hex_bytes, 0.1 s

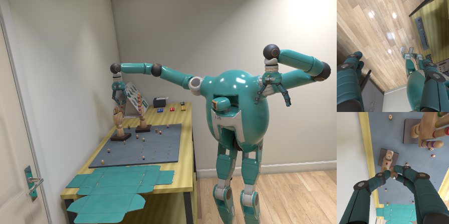R -376 446 2050, 0 100 2, 100 0 -1, 6, tips 0 -13 144, 12 10 146, -12 12 146. L 452 383 1412, 0 100 0, -83 0 56, 126, tips 0 75 145, 12 -74 147, -12 -74 147. Base. Camera 1560, -3 26 97, 99 11 0

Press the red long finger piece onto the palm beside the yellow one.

8157FB80C800800800FFF800800800800800800800800800800800800800800800000800800800800800800800800800800800800
